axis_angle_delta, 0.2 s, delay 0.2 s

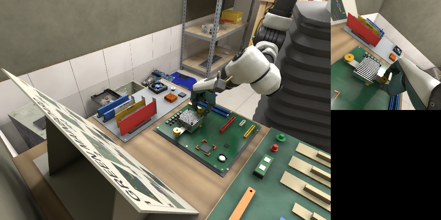R 325 -382 31, 0 0 -100, -33 -94 0, 9, tips 15 30 124, 16 63 125, 7 45 63, -10 43 56, -22 42 51. Base. Camera 848 -298 441, -72 -29 -62, -38 92 1

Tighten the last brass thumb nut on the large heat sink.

position: 0.0 0.0 0.0; rotation: 0.30 0.56 0.78 0.1; gripper: 1.6; thumb: 0.0 -0.5 0.0; index: 0.0 0.5 0.0; middle: 0.0 -0.1 0.3; ring: 0.0 -0.1 0.2; little: 0.0 -0.1 0.1
base: 0.0 0.0 0.0
